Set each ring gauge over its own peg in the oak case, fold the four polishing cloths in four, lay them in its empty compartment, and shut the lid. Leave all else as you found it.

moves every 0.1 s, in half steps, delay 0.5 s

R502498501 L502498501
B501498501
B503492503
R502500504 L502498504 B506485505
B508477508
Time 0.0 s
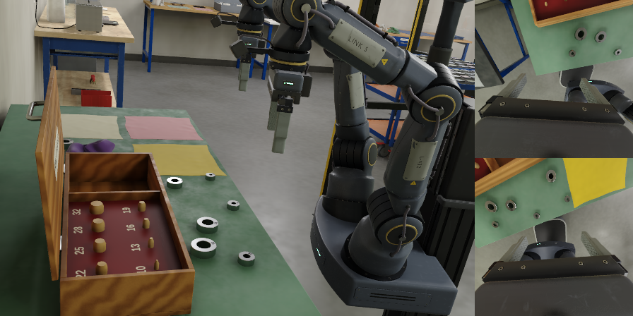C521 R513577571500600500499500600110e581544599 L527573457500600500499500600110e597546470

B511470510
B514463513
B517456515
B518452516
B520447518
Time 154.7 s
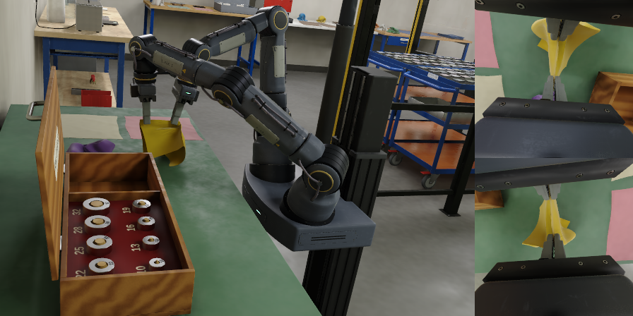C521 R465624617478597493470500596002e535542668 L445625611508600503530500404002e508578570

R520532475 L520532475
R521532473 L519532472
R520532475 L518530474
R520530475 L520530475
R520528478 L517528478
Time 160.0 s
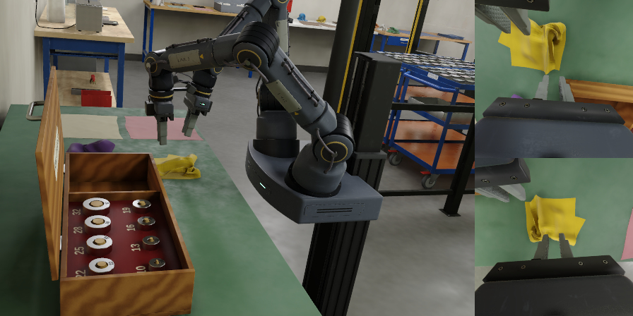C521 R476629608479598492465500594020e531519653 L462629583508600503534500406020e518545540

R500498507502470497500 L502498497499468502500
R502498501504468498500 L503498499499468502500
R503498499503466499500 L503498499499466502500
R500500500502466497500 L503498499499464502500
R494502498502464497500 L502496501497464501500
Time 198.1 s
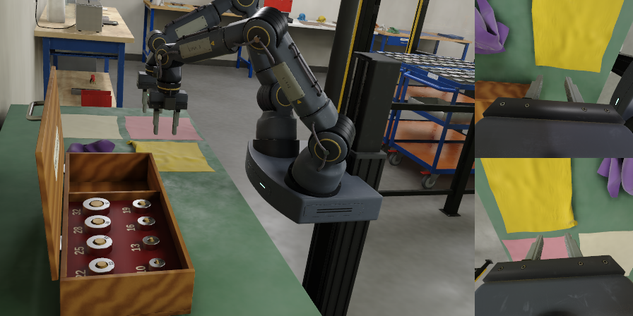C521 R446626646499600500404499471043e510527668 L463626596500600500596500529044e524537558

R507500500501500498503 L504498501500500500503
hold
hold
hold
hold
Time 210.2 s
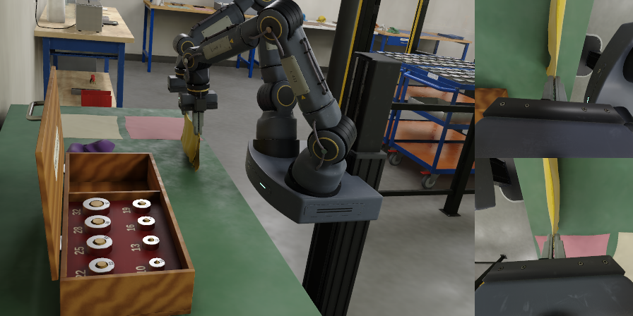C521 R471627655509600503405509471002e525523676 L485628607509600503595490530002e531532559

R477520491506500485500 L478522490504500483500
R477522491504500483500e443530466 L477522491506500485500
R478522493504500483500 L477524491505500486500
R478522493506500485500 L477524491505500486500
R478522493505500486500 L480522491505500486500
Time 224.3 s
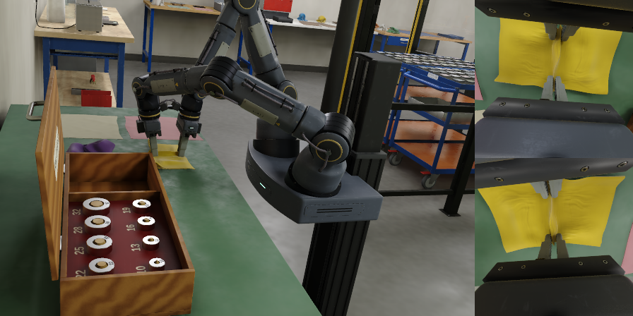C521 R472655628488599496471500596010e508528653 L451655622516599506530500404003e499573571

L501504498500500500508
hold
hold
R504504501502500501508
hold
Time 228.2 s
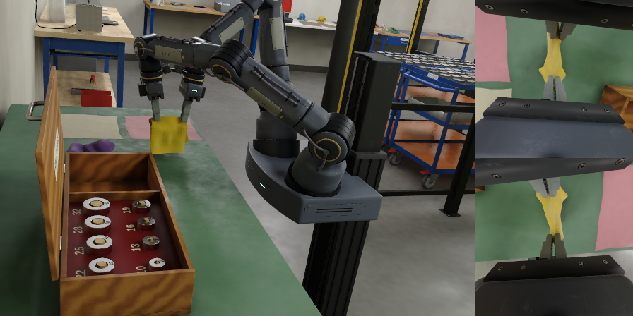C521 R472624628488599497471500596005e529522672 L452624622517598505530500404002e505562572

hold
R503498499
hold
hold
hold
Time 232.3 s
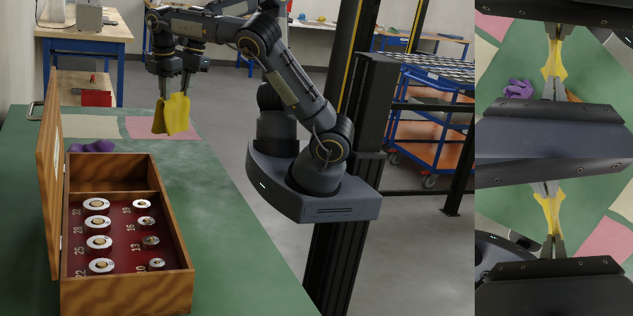C521 R472602620491599490420499560005e534522677 L459602603509599514580501440002e519542553

R477498445501472503500 L495498436499472504500
R472500442499472504500 L492498434499472504500
R470500438500474507500 L489498434501474506500
R467498439500474507500 L486498435500474507500
R464498436500474507500 L483498433500474507500
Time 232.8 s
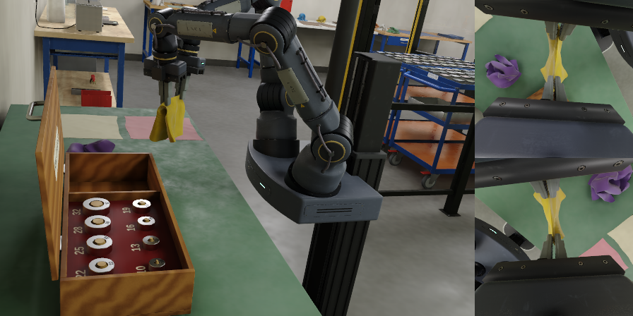C521 R469602607494599487407499537005e527521668 L461602587506599515593500464002e527536544

R461498437499476509500 L480498433500476507500
R461498437500478510500 L476500435499478509500
R461498437500478510500 L475498437498478511500
R458500437498480511500 L475498437498478511500
R457500439497482512500 L473498440498480511500
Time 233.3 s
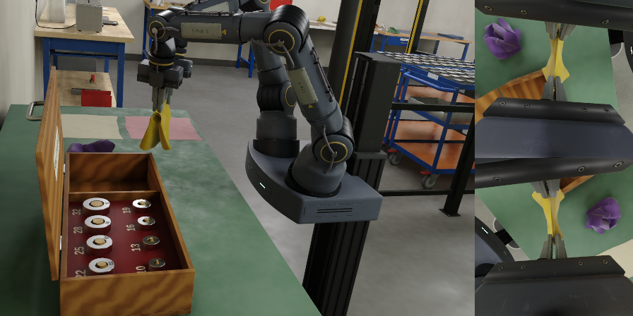C521 R460602590494599486401495511005e516524656 L458601569496599516599506490002e533534536

R457498439497482512500 L470498441498482511500
R459496443498484511500 L471498444498484511500
R458498447498486511500 L471500446498486511500
R460498448497486512500 L471498451498486511500
R462498452497488512500 L471498454498488511500
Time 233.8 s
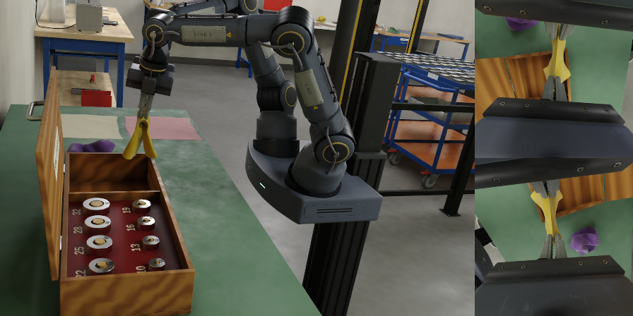C521 R448602572488598484401487490005e506529642 L451602551485598513598514511002e537534531

R466498457498490511500 L473498458498490511500
R467498460496492509500 L474498460496492509500
R470498465496496509500 L475498466496496509500
R476498471497500508500 L476498471497498508500
R480498476498500506500 L479498474498500506500
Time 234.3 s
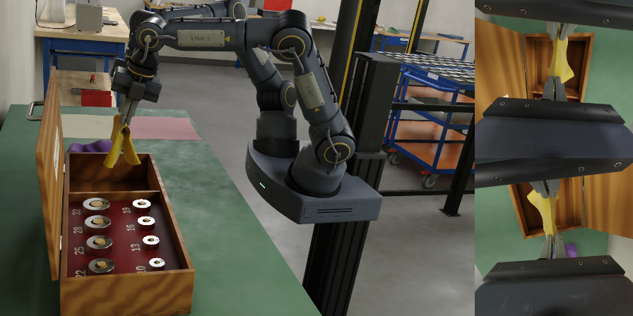C521 R437602556481596480406477476005e499538629 L442602536474596509594523525002e536535528

R482498480498500506500 L483498479498500506500
R483498489498500506500 L485498487
R486498495499500504500 L486498495498500503500
R492498502 L493498500
R498498503499500502500 L499498502
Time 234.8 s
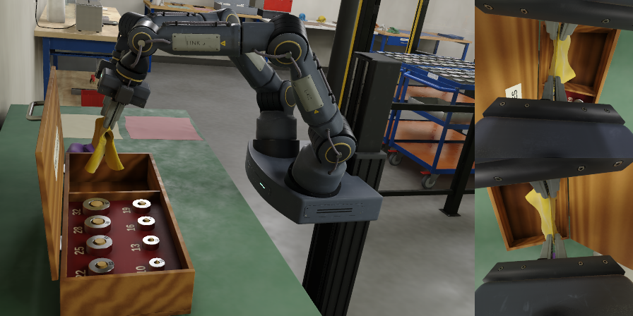C521 R428602546475594476409469473005e495546620 L435602526466594505591531528002e533538526

hold
hold
hold
hold
R502498504
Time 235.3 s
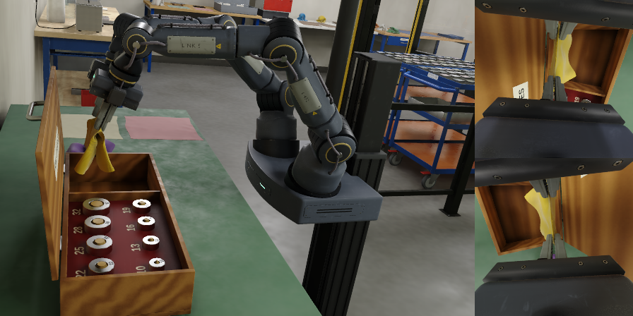C521 R424602543472593476410466473005e493550616 L431602523463593504590534528002e531540526

L502498504
R501498506
hold
hold
R503498502 L502498501
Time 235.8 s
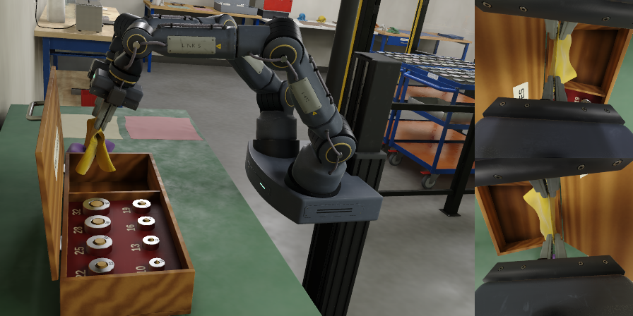C521 R424602543472593475410466473005e493550617 L431602523463593504590534528002e531540526

hold
hold
hold
hold
hold
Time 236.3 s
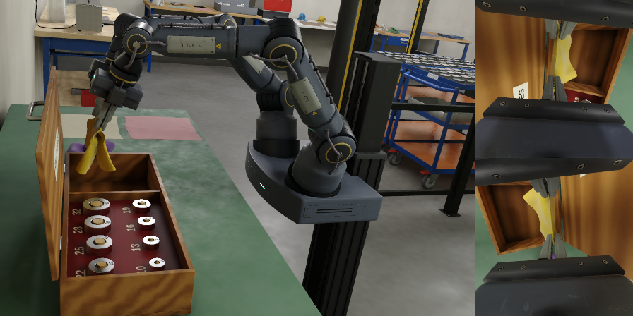C521 R424602544472593475410466473005e493549617 L431602523463593504590534528002e531540526

hold
hold
hold
hold
R502504504 L502504501
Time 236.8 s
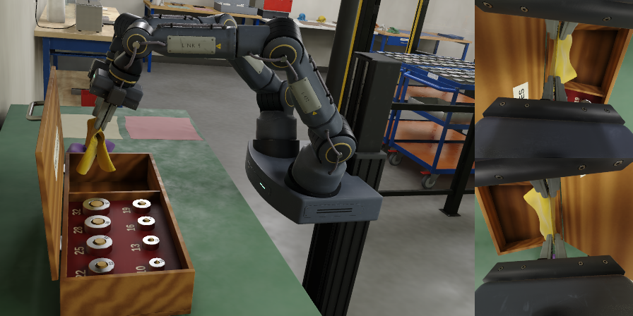C521 R424602543472593475410466473005e493549617 L431602523463593504590534528002e531540526

R502512504 L502512501
R501518503501500503500 L502520501498500503500
R501524503499500504500 L502524501498500506500
R499528502497500508500 L500528500498500506500
R493532500496500509500 L494532498497500508500
R488536499498500511500 L488536497498498511500
R485540497498500511500 L485538497497498512500
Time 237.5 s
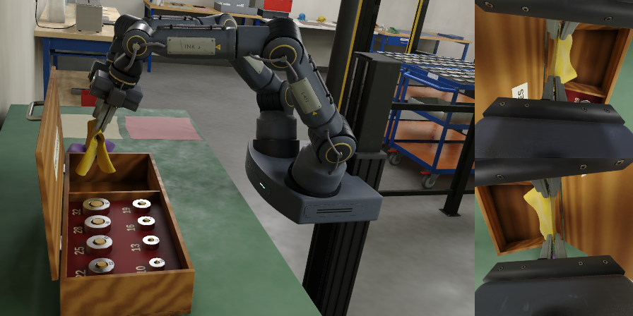C521 R425603544472593475410466473005e493549617 L431603523463593504590534528002e531540525

R483540496497500512500 L483540496495500514500
R481538496495500514500 L481538496495500514500
R479536495495500514500 L479536495497500512500
R478534497497500512500 L479532495495500511500
R481530496498500511500 L482530495495500511500
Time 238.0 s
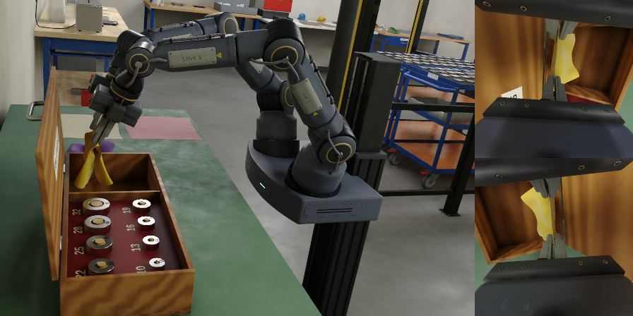C521 R423611543466590474412460473005e494548618 L429611523458591503588540527002e531541524

R484524499498500511500 L483524496498500511500
R489518498497500508500 L488520497497500508500
R494514498498500506500 L492514497498500506500
R501508503 L502506501
R508502506499500502500 L511502505499500502500
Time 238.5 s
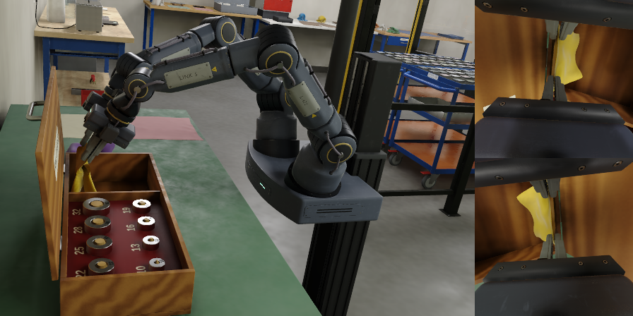C521 R417623541456585470418448475005e492551616 L423623521447585499582552525002e528544523

R514498507 L517500507
R520500509 L520500506
R523504509 L524502507
R525506510 L526504508
R528504509 L528504509
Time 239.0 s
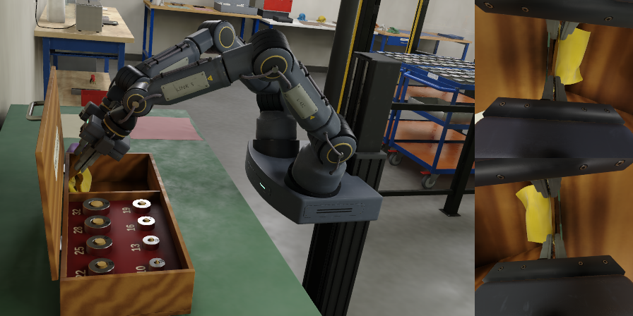C521 R414628540450581469422443476005e492553614 L420628520441581498578557524002e525546523

R531504511 L528506509
R528506512 L529506510
R525506510 L528504509
R523506509 L524506507
R523504509 L522506507
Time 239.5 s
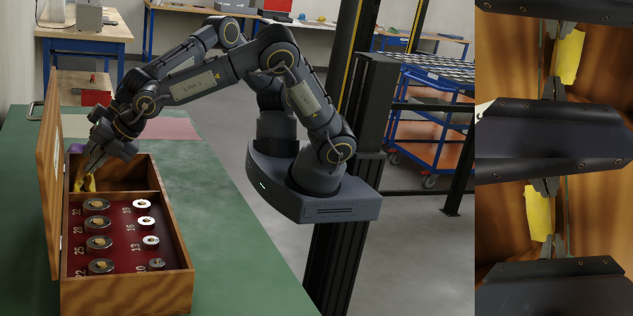C521 R418629542450581469422442476005e495549615 L425629521441581498578558524002e529543524

R517502507 L517504507
R513502506 L511502505
R507502505 L508502503
R503500502
L502498501
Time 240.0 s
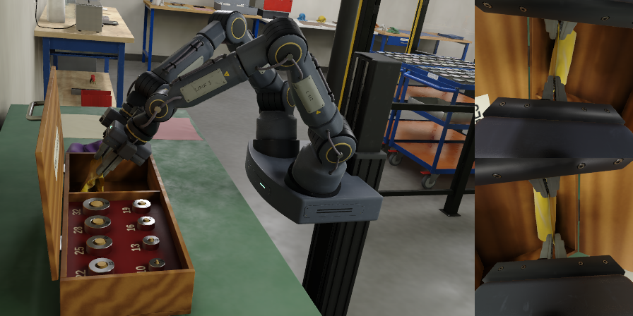C521 R426631544450581469422442476005e500545615 L432631524441581497578558524002e532540525

hold
hold
R507502505501500498500 L508502503499500497500
R513506506501500496500 L511506505501500496500
R517510507502502494500e501500498 L517508507502500494500
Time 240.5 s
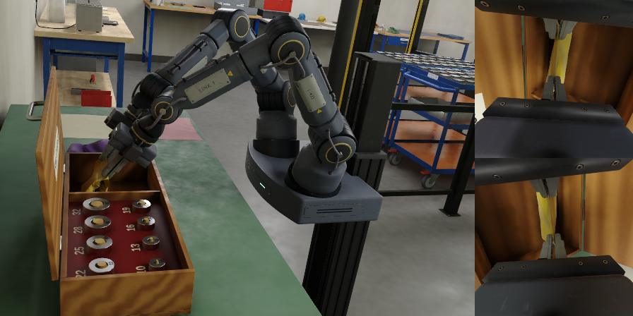C521 R429632545450581469422442476005e501544615 L435632524441581498578558524002e533538526

R522512507503500492500e501502498 L522512507503500492500
R526514508502500489500 L526514508502500489500
R528516512503500488500 L529518510503500488500
R531518511503500488500 L529518510503498488500
R531520511505500486500 L530518509503498488500
R529518510503500488500 L530518509503500488500
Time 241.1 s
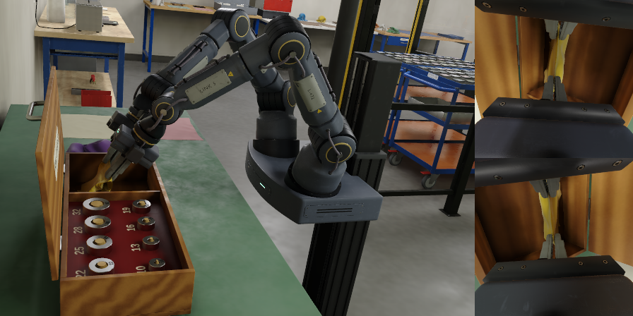C521 R431634546453583470420446476005e501544615 L438634525444583498580554525002e533538525

R528518512503500488500 L529518510503500488500
R526516511502500489500 L528516509503500488500
R523514509504500491500 L523514509502500489500
R519510508503500492500 L519510508503500492500
R513508506502500494500 L515508506502500494500
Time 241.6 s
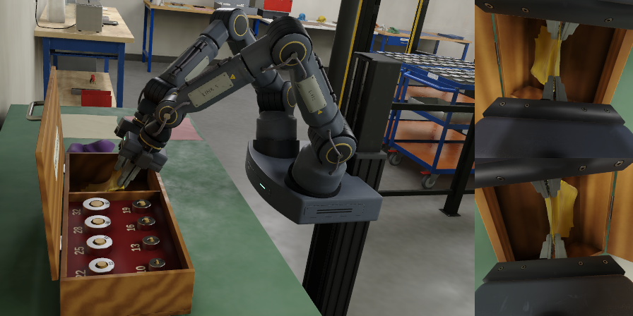C521 R439639548463589473414456474005e500544616 L445640528454589501585544527002e534539524

R508502503
R503500502
hold
hold
R503500502501500496500 L503502502501500496500
